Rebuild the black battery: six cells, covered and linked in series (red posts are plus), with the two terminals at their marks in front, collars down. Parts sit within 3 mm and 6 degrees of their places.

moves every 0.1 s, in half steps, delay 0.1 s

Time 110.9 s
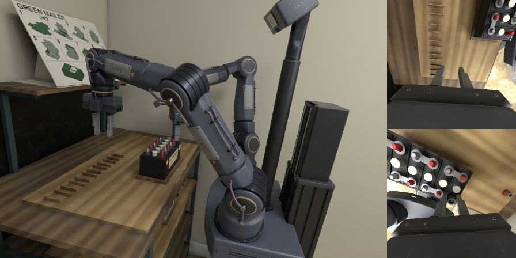C516 R491581482501600500471500596025e560499510 L435562425500600501598500479034e500513381

R501462504
R501464522
R498480549500500500511
R495506583
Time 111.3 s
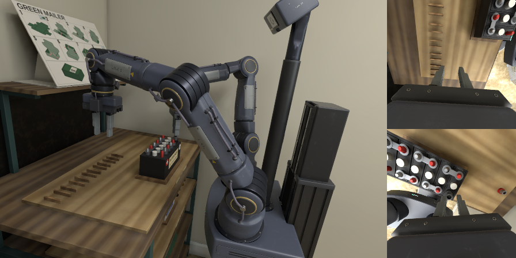C516 R491575485501600500471500596025e562499511 L435562425500600501598500479034e500513381

R494528604
R493542612
R494548616
R494552614500498502500
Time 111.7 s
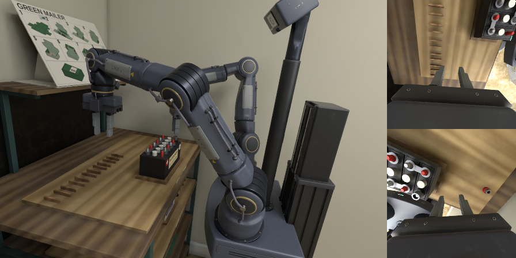C516 R489579504501600499471501596036e564499514 L435562425500600501598500479034e500513381

R494556614
R492554604e459504499
R493552600
R494540577
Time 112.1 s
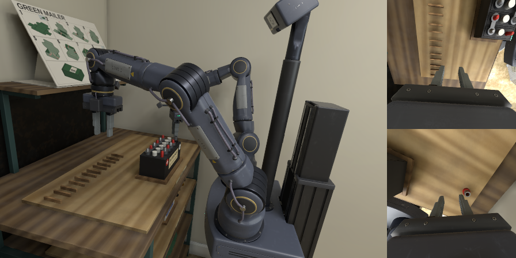C516 R487591527500600499470501595036e558500515 L435562425500600501598500479034e500513381

R498528556
R500514527502500502500
hold
hold
